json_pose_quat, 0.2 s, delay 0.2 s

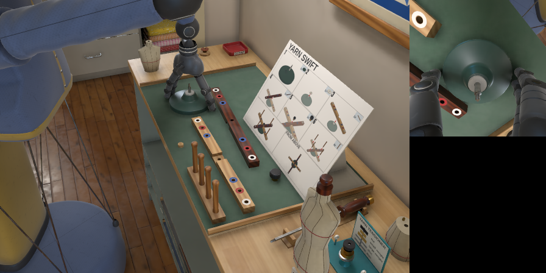R 582 142 32, -1 0 -100, -88 48 1, 152, tips 0 -93 177, 15 90 179, -15 91 179. Camera 760 -1192 862, -8 80 -60, 100 8 -2
{"arm": {"position": [0.582, 0.142, 0.032], "rotation": [0.004, 0.509, -0.861, -0.001], "gripper": 0.152, "thumb": [0.000, -0.093, 0.177], "index": [0.015, 0.090, 0.179], "middle": [-0.015, 0.091, 0.179]}}

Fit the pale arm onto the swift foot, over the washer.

{"arm": {"position": [0.582, 0.142, 0.052], "thumb": [0.000, -0.088, 0.177], "index": [0.015, 0.086, 0.179], "middle": [-0.015, 0.087, 0.179]}}
